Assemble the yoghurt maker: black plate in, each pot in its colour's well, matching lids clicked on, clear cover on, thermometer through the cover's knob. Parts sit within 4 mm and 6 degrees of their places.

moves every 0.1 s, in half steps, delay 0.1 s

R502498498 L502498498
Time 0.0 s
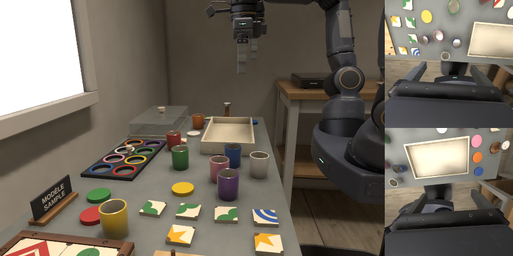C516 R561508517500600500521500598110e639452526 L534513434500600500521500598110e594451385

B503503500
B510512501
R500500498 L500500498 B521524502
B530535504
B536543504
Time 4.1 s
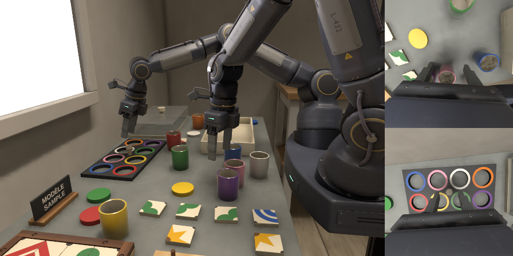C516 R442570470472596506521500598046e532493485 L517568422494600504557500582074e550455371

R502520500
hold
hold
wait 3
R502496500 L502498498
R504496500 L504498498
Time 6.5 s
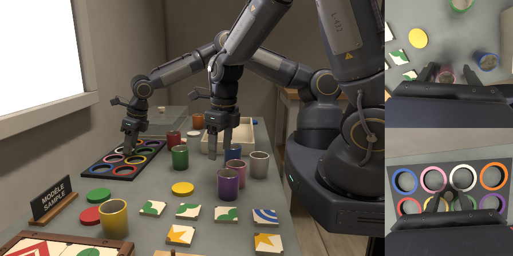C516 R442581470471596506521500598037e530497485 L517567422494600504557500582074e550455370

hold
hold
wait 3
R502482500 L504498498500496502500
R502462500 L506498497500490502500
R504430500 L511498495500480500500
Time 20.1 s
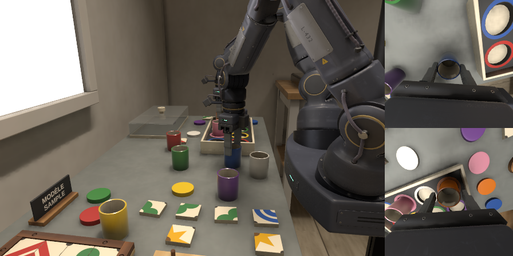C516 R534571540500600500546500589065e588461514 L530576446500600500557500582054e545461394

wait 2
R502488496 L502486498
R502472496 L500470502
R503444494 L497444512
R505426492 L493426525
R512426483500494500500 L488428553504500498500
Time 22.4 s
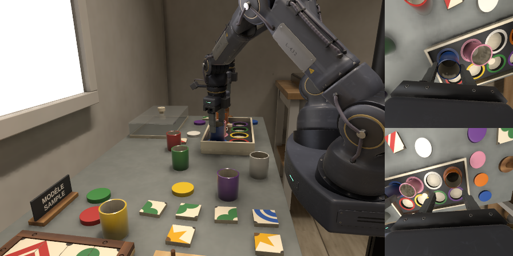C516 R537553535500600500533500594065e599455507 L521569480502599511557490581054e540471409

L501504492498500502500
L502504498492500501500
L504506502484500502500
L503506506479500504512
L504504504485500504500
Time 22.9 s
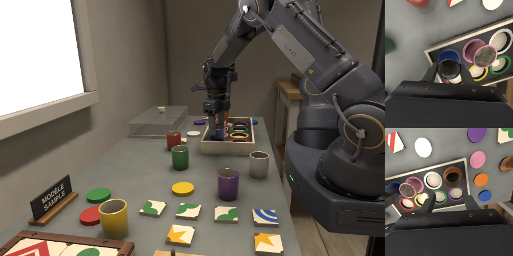C516 R537553535500600500534500594065e599455507 L521570481501600504557496582054e542474414

hold
hold
hold
hold
hold
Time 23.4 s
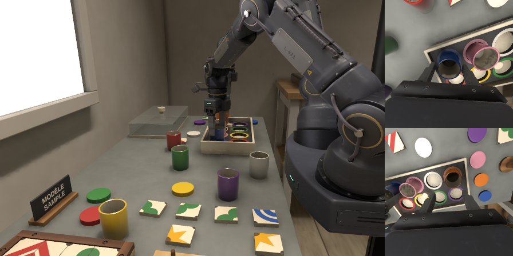C516 R537553535500600500533500594065e599455507 L522571481500600500557500582066e542474415

hold
L500484498
R502498496500500500509 L500466498
R504498482500498500500 L497438494
R504498464500494500500 L488422485500500500508
R507498434500492500500 L466434460
R510498409500490500500 L445468434502500502500
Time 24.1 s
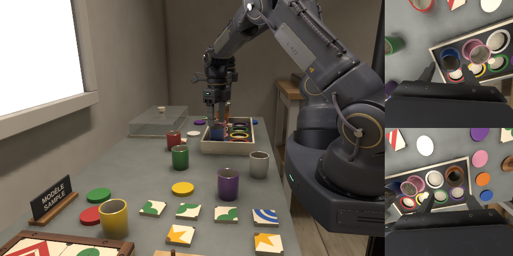C516 R537553530500600500531500595074e601454505 L520558479500600500557500582066e544469409

R511498393500488500500 L430492420
R512498389500488500500 L428502418504500504500
R512500389500488500500 L430508420e472496443
R512502389500486500500 L428512420502500504500
R512502385500486500500 L428522420504500504500
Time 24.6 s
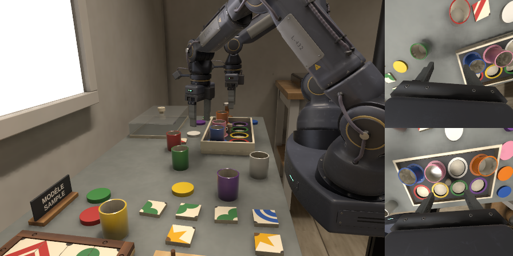C516 R540553503500600500521500598074e606452501 L502557460497600502557500582074e537467394

R512502387500486500500 L433532427503500506500
R512504387498486500500 L452540443
R512506387498484500500 L468544462502500502500
R510506388498484500500 L488532483
R512508387500482500500 L497516494
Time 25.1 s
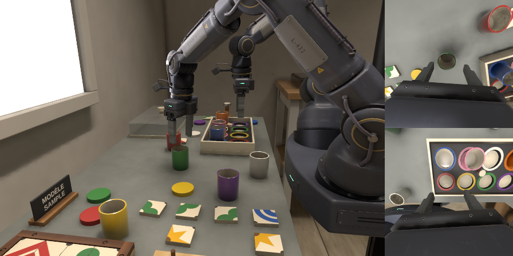C516 R542555475500600501508500600074e601452500 L488566446494600504557500582074e532469388

R512510385500482500500
R512512389498480500500
R510514390498478500500e418512477
R510518390498476500500
R511526393498472500500
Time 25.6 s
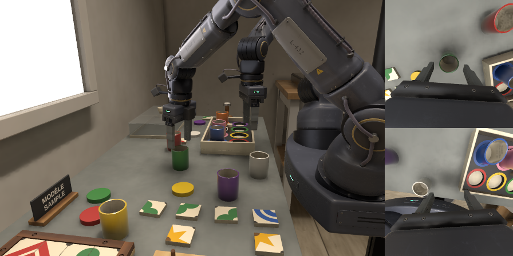C516 R545558446500600501490499600074e582454495 L488568446494600504557500582074e532469388

R511534401500468500500
R508538428500474500500
R505538454498482500500
R502528478
R503512492
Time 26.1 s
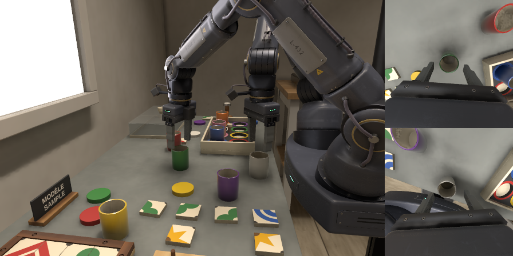C516 R546567427500600500470500595074e566458484 L488568445494600505557500582074e532469388

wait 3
R500500500
hold
hold
L504498500
hold
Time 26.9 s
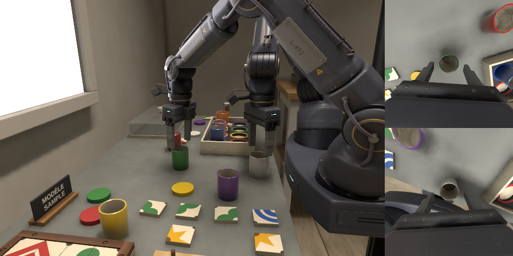C516 R546568427500600500470500595074e565458483 L488568446494600505557500582074e532469388

L502498500
hold
R502500500
R502508500 L502500500
R502518500
R502528500
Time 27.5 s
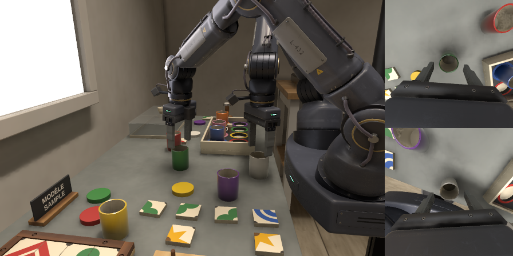C516 R546569427500600500470500595074e564459483 L488568446494600505557500582074e532469389

R502534500
R502532500
R502522500
R502510500
hold
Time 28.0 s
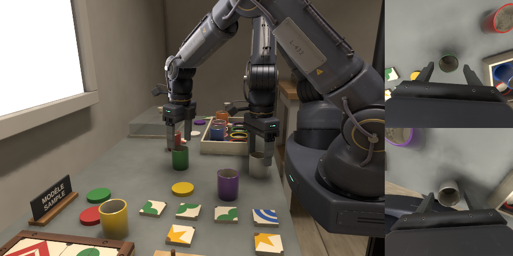C516 R546576427500600500470500595074e560461480 L488568446494600505557500582074e532469389

hold
R502498498500500500476
hold
hold
hold
hold
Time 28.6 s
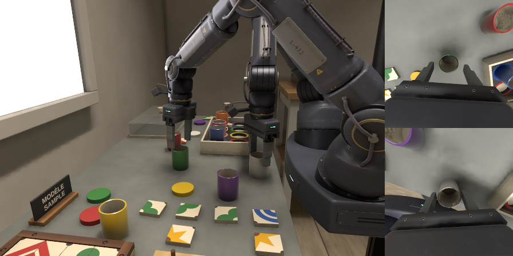C516 R546576427500600500470500595053e560461479 L488568446494600505557500582074e532469389

hold
hold
R502500500502500500496
hold
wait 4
R502482502
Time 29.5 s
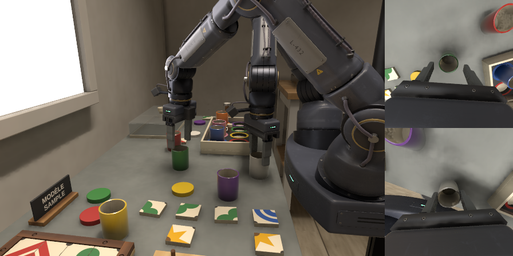C516 R546576427500600500470500595053e560461479 L488568446494600505557500582074e532469389

R499462506
R495436524498502502500
R493420548498504502500
R490424575496510500500
R486438593494514499500
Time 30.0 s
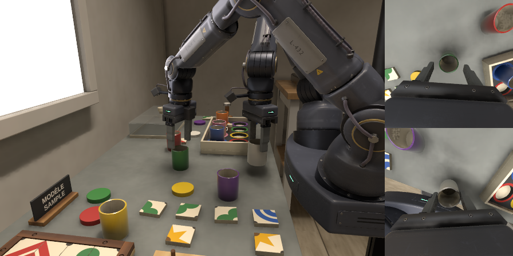C516 R545563434500600499471501596053e575455492 L488568446494600505557500582074e532469389

R483452607494514499500
R480462611496514500500
R480472613496512500500
R480478611496510502500
R480482614498510502500
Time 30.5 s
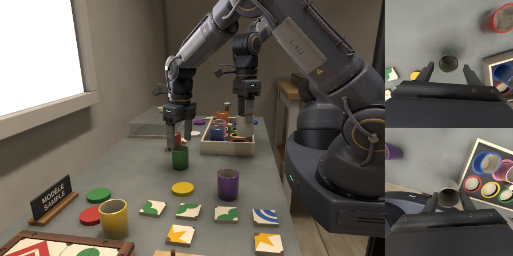C516 R540553461500600494483506598053e598453501 L488568446494600505557500582074e532469389

R480484614498510500500
R480488616498508500500
R480490616498508500500
R480492616498508500500
R480494613498508500500
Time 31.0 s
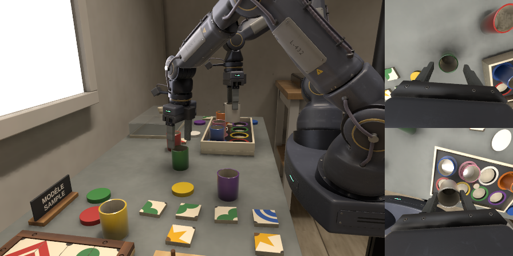C516 R535549491499600490491510599053e604453503 L488568446494600505557500582074e532469389

R480494616500506502500
R482502609500506502500
R484532589500506500500
R489564563498506500500e455526543
R492578533
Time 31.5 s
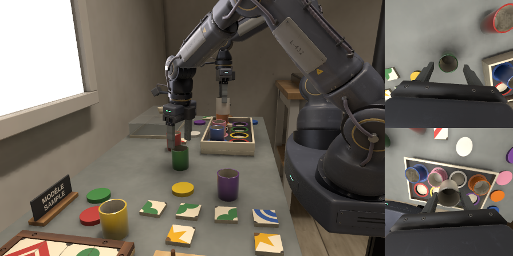C516 R530553518499599488497511599053e596457509 L488568446494600505557500582074e532469389

R499570510
R500544496
R502518496
hold
R502498498
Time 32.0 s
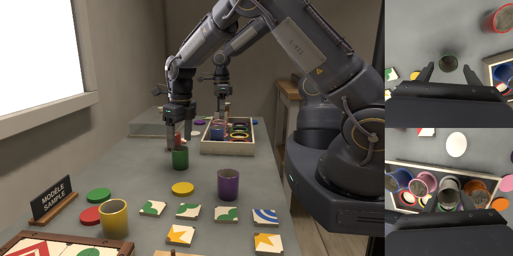C516 R530566521498599488498512599053e592460513 L488568446494600504557500582074e532469389

R500498498
hold
hold
R500508498 L502508498
R502516498 L502518498
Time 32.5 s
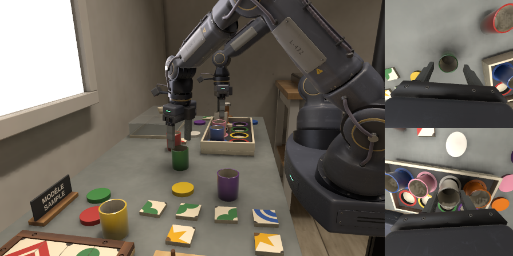C516 R530567521498599488498512599053e591460514 L488568446494600505557500582074e532469389

R504516502 L500530498
R503508506502500500500 L500534498
R502504504504500498500 L502532496
R500504498508500499500 L502522496500498502477
R499504490516500498500
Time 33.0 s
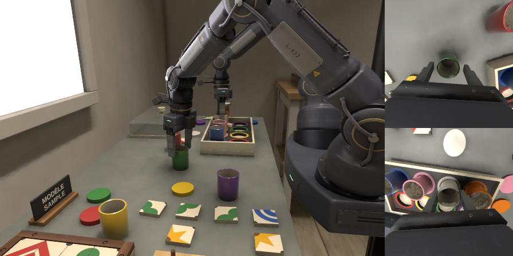C516 R530570522499600490498509600053e590461515 L488576446494600504557500582074e530472391

R499504486520500498512 L502502500500500500500
R499502490514500498500
hold
hold
R502498498
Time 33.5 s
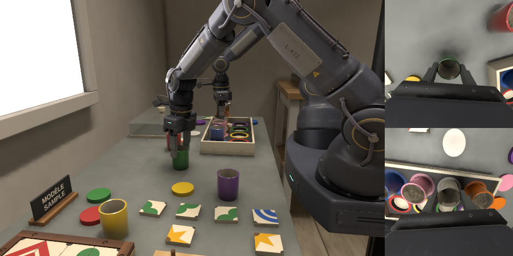C516 R529571521500600500498500600065e588460513 L488576446494600504557500582054e530472391

L502498498500500500496
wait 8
L500498496
hold
hold
hold
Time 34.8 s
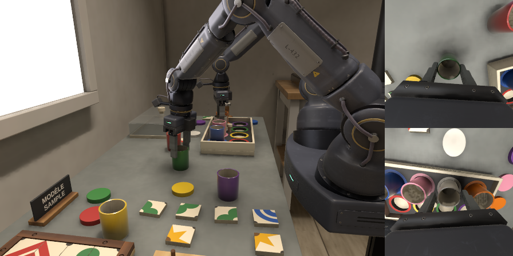C516 R529571521500600500498500600065e588460513 L488576446494600504557500582054e529472391

R502484498 L502482498
R502464498 L504464500
R504434502 L513434513
R505412509 L525418527
R509402525 L543418547502500500500
R514402542500502500500 L557428564506500499500
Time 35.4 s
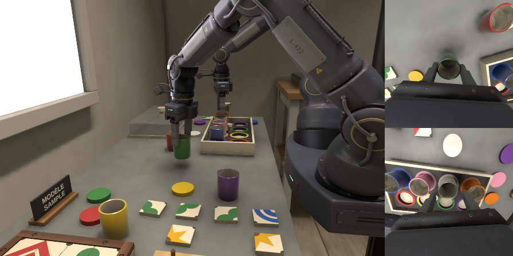C516 R530556522500600500498500600065e597456508 L492563450494600504557500582054e536466390

R521416563500512500500 L566446575506500499500
R526430579500524500500 L570458580506500499500
R528448592500530500500 L573470584
R530462598500530500500 L573476584504500498500
R531474602500528500500 L575482584504500498500
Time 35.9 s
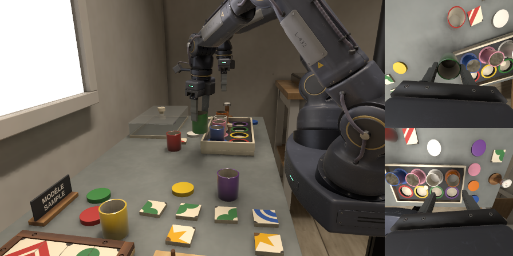C516 R536538541500600500514500599065e602455506 L509551470495600508557496582054e543464399

R532482600500526500500 L575486584506500501500
R527490585500520500500 L575492584
R521496565502516500500 L573494584504500498500
R514498540 L577496587504500498500
R506498515502504500500 L574498582504500498500
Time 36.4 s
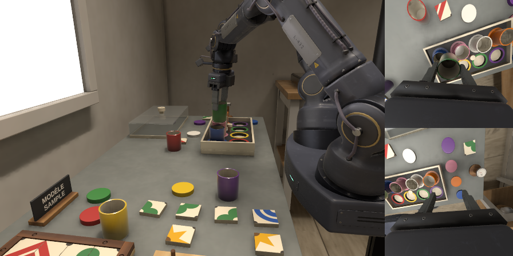C516 R542536563500600500533500594065e598457511 L528549492496599511557493582054e551468414

L575504584504502500500
L574516582506500501500
L565538573506500499500
L552558560
L532568536
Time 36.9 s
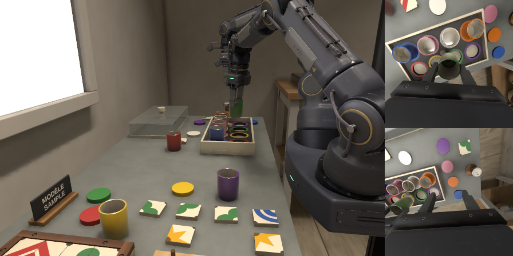C516 R543535564500600500534500594065e598457511 L546555513496599515557490582054e558477430

L515562514e495530524
L502538500
L500516496
L502502498
hold
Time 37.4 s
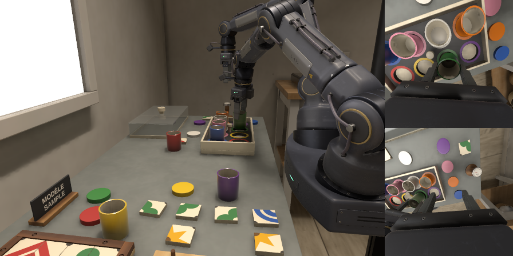C516 R542536564500600500534500594065e598457511 L549566516497599515557489582054e558481433

hold
hold
L502506496
L503516494
L501518490
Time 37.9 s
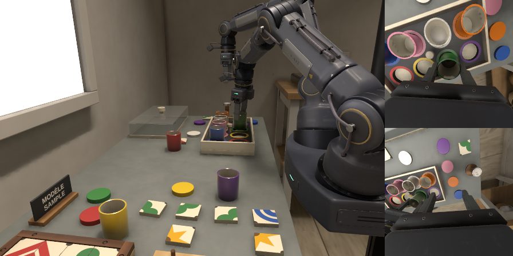C516 R543536564500600500534500594065e598457511 L549567516497599515557489582054e558482434

L499508490
L499504494498500502500
L500504498492500503500
L502506504483500504500
L503506506481500504512
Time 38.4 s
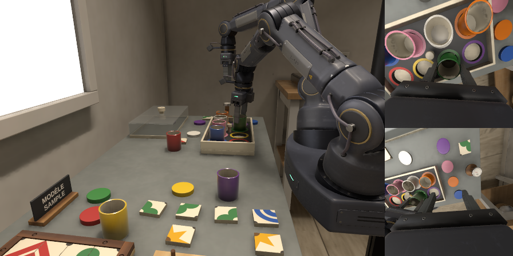C516 R543536564500600500534500594065e598457511 L549570516495599510557495582054e559485436

L503504506488500503500
hold
hold
L500498496500500500500
hold
L502498498
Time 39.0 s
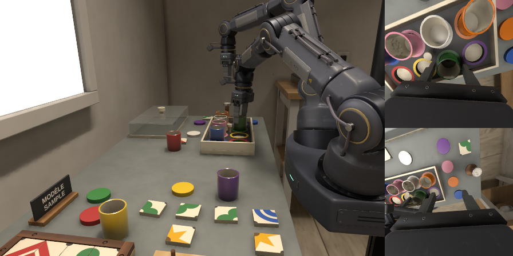C516 R543536564500600500534500594065e598457511 L549571517494600504557500582066e561489440

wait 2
L500482498
L500462496500500500508
L495432487
R501498494500500500508 L487418472500498500500
R500498482500496500500 L468436444500496500500
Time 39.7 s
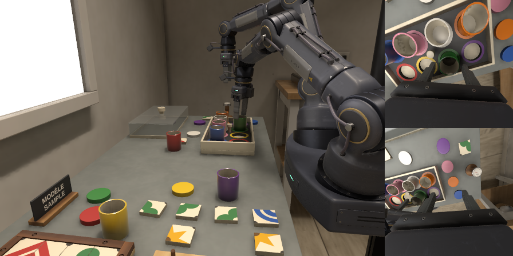C516 R543536564500600500534500594065e598457511 L548561516494600504557500582070e561483436

R496498461500494500500 L453472417500492500500
R491496431500490500500 L440494399500492498500
R488496404500486500500 L439498397500494498500
R488498390500486500500 L440498399500494500500
R488500386500486500500 L442498399498494500500
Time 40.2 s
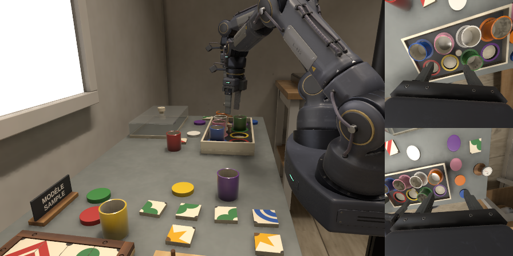C516 R540536549500600500526500597073e603454505 L535556494495600504552499585074e552469418

R488500384500486500500 L443500397498494500500
R486500384500486500500 L440500399498494500500
R486500384500486500500 L440500401500494500500
R486502382498486500500 L438500399500494498500
R486502384498486500500 L444500400500494498500
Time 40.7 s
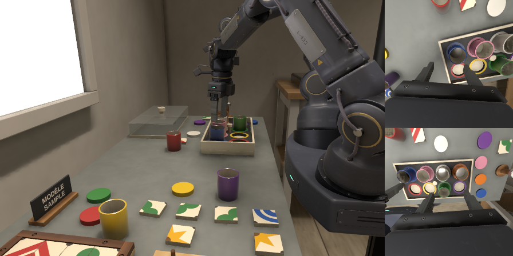C516 R536536520500600501514499599073e609452501 L519556469495600503548500588074e547462399

R486504382498486500500 L442500399498492500500
R486504384500484500500 L442500399498492500500
R486504384500484500500 L440502399500494500500
R486504386500484500500 L442502401500494500500e484500438
R486506382498484500500 L440502399498492500500
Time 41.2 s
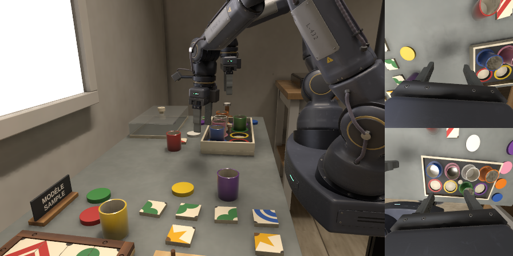C516 R532537490500600501500499600073e604452501 L504557443495600503542499591074e543459383

R486508384498482500500 L440502399498492498500
R488510386498482500500 L442502401500492498500
R488512386500480500500e428510498 L442504401500492500500
R486512386500480502500e420512492 L440504401500490500500
R486514386498480502500 L440506401498490500500
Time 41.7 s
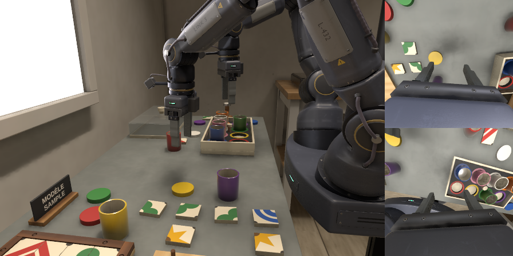C516 R528540461500600501484499599073e587454500 L488558418497600502536499593074e540461370

R486516386498478500500 L440506399498490500500
R486520386500476500500 L442508399498490500500
R488522390500476500500 L442508401500488498500
R488528388498472500500 L440510399500486498500
R487532392498470500500 L442512403500486498500
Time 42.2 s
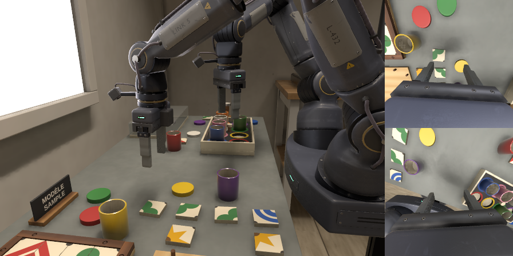C516 R524545432500600501464500593073e565459489 L472560392498600502526499596074e536465362

R489538394500468502500 L444518405498484498500
R489544398500466502500 L447522408498482498500
R490554408498466502500e433548432 L456526423498480500500
R490560425498472500500 L470528446498482500500
R496564447498484500500 L483520472
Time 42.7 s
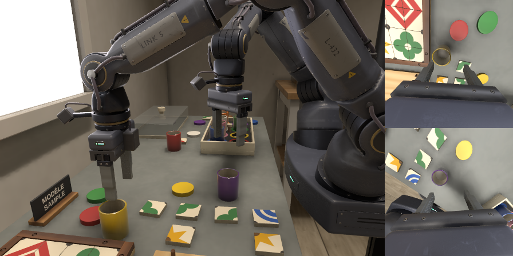C516 R521557406500600500439500579073e548470471 L458566370500600501511499599074e528473357

R497560470 L495510491
R499540488
R500516498500500502500
hold
R504500502
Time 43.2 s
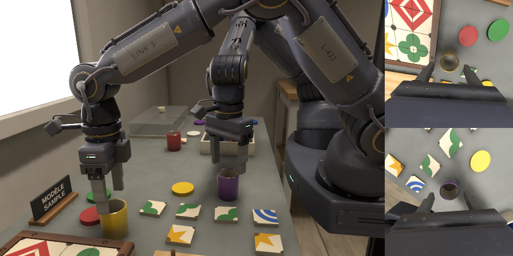C516 R520568400500600500435500576073e544474465 L457568368500600500509500600074e527474357

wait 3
R502498500
hold
L504498504
hold
hold
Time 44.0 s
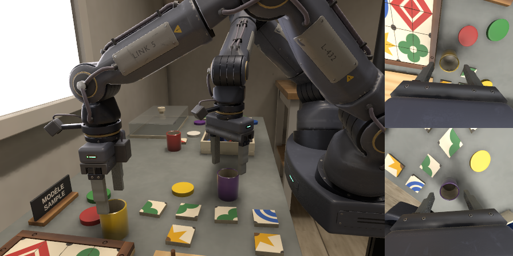C516 R520568400500600500435500576073e544474465 L457568368500600500509500600074e527474357

hold
R502508502
R502518502
R502530502
R502534502
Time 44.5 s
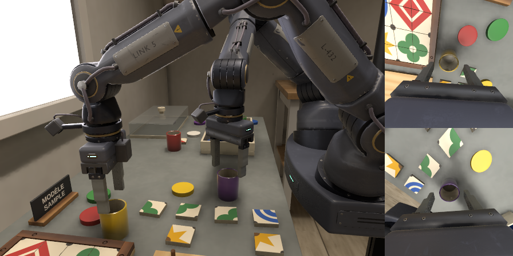C516 R520571400500600500435500576073e543475465 L457568368500600500509500600074e527474357

R502530502
R502520502
R502510502
hold
hold
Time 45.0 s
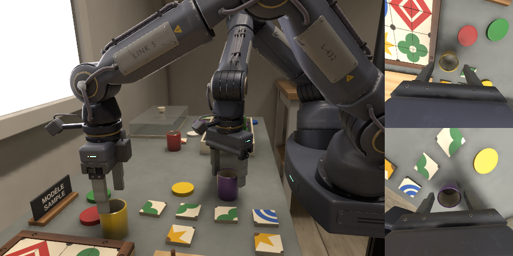C516 R520576400500600500435500576073e542477463 L457568368500600500509500600074e527474357

R502498500500500500477
hold
hold
R502500502
hold
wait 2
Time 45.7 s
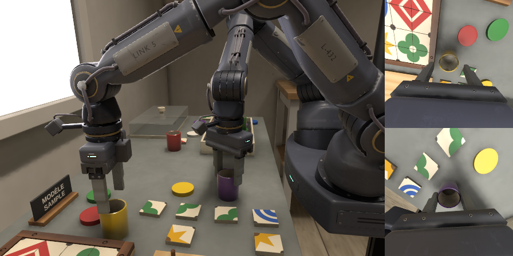C516 R520576400500600500435500576053e542477463 L457568368500600500509500600074e527474357

hold
R502498502500500500497
R502496502
R502482502
R503464506
R507444525498506500500
R515432550498514500500
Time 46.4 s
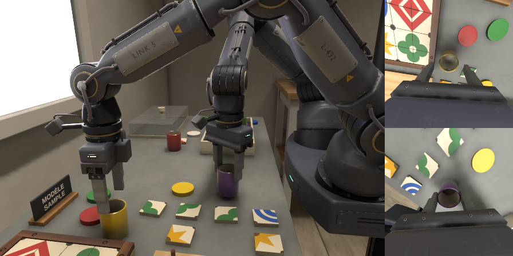C516 R520570402500600500436500577053e544474467 L457568368500600500509500600074e527474357

R520434575496526500500e546454577
R524444591496532500500
R525456605496534498500
R527466609496532498500
R528472612496528498500
